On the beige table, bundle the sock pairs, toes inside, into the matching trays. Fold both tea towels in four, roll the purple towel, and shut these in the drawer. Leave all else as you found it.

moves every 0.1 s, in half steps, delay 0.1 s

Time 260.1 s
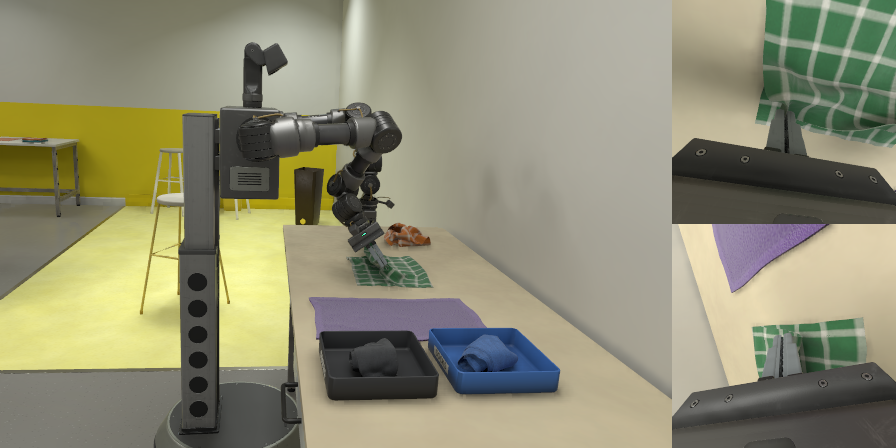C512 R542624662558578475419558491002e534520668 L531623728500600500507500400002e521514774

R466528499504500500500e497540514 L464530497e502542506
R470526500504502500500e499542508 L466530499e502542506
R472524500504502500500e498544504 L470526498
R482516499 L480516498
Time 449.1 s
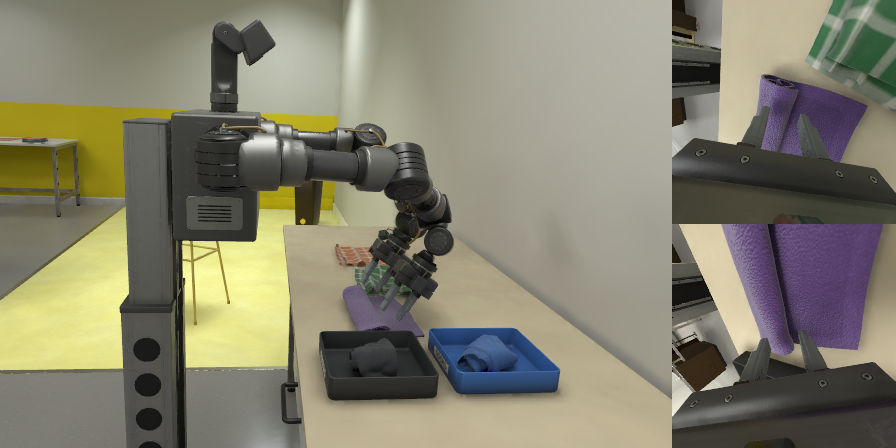C512 R538625570451587490585550517040e536531536 L528625619452587490585549517040e523527661

R480488497508500461505 L480488497507500463505
R474502496507500463500 L476504496507500463500
R474504496507500463500 L476504496507500463500
R475504494507500463500 L475504494507500463500
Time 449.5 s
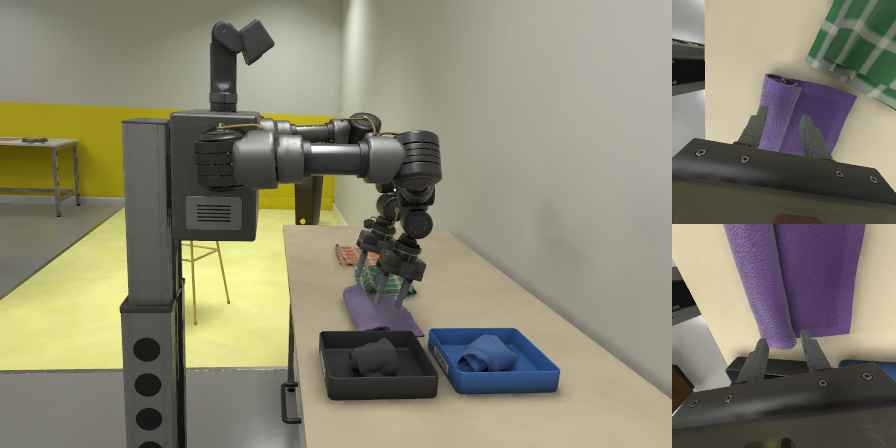C512 R535621570476597494595524519045e539525521 L525621619476597496595524519045e520520670

R474502496507498463505 L473502493507500463505
R474502496507498463500 L472502495507500463500
R474502496507500465500 L476502496507500463500e511492457
R475502494507500465500 L476502496507500463500
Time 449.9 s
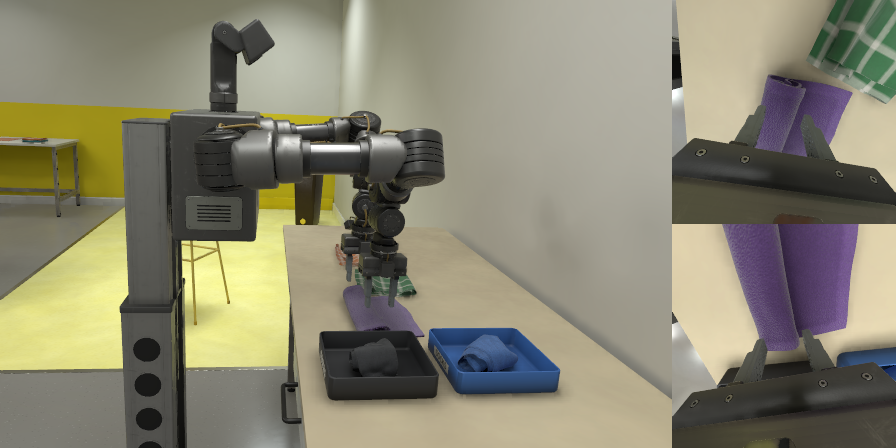C512 R530621569501600500598499520050e539523517 L520621618501600501598499520050e520519669

R477500494509500465500 L477500494507500465500
R484500496506500477500 L484498496503500478500
R492500498502500490503 L494498499502500490503
hold
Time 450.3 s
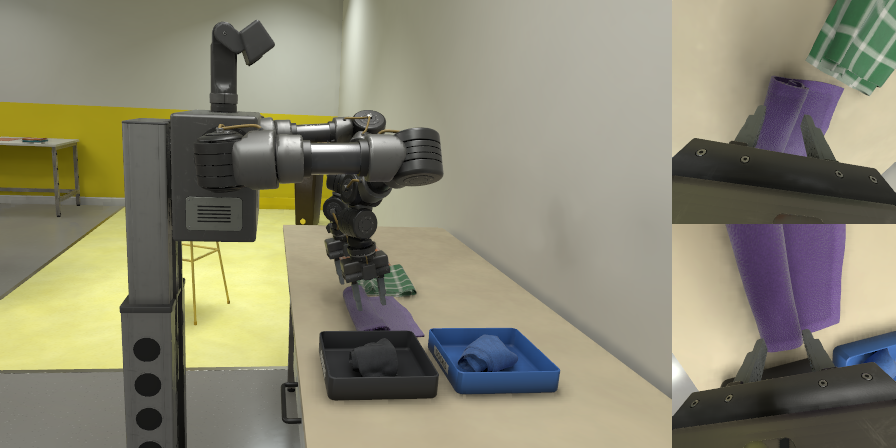C512 R526621568523597505595477519050e539524521 L515621617523597504595476520050e523519657

hold
hold
hold
L498500500
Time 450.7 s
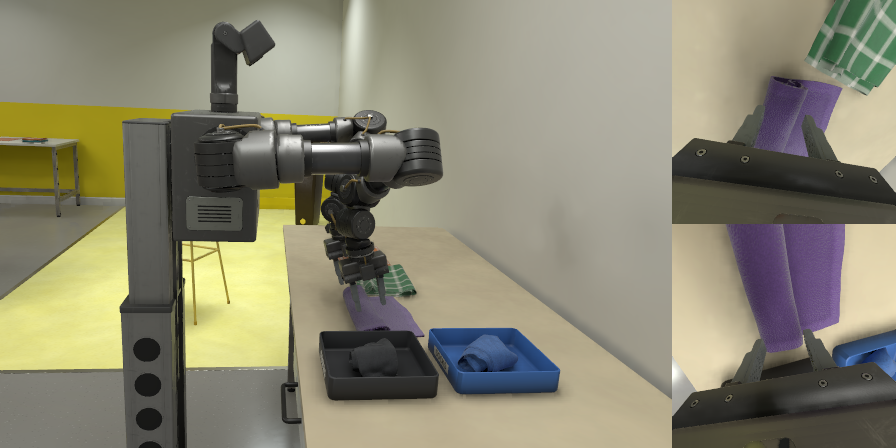C512 R526622568523597505595476519053e539524522 L516621617524597505595475520053e523519656

hold
hold
hold
R500500500 L502502515493502502500
